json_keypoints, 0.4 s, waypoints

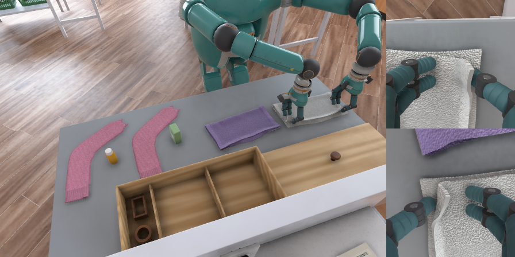R 579 33 28, 0 0 -100, -100 6 0, 33, tips 0 -26 145, 12 24 146, -12 25 146. L 589 263 27, -1 -1 -100, 100 -6 -1, 33, tips 0 26 145, 12 -24 147, -12 -25 146. Base. Camera 1133 -517 767, -64 15 -75, 29 96 -5
{"right": {"points": [578.7, 32.9, 148.2, 605.7, 31.4, 28.3, 552.5, 34.4, 28.1], "thumb": [0.0, -25.8, 145.1], "index": [11.5, 24.3, 146.4], "middle": [-11.5, 24.8, 146.0]}, "left": {"points": [590.5, 264.5, 147.2, 615.9, 261.8, 27.0, 563.0, 265.2, 27.5], "thumb": [0.0, 25.7, 145.4], "index": [11.5, -24.3, 146.8], "middle": [-11.5, -24.5, 146.5]}, "base": [0.0, 0.0, 0.000]}

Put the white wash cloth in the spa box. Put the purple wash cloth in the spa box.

{"right": {"points": [583.6, 7.9, 210.9, 609.0, 2.8, 90.9, 558.2, 14.5, 90.9], "thumb": [0.0, -25.3, 145.0], "index": [11.5, 24.1, 146.3], "middle": [-11.5, 25.2, 146.0]}, "left": {"points": [602.6, 255.9, 203.7, 628.1, 249.6, 83.7, 576.7, 259.4, 83.7], "thumb": [0.0, 25.4, 145.0], "index": [11.5, -25.1, 146.8], "middle": [-11.5, -23.5, 146.4]}, "base": [0.1, -0.1, 0.000]}
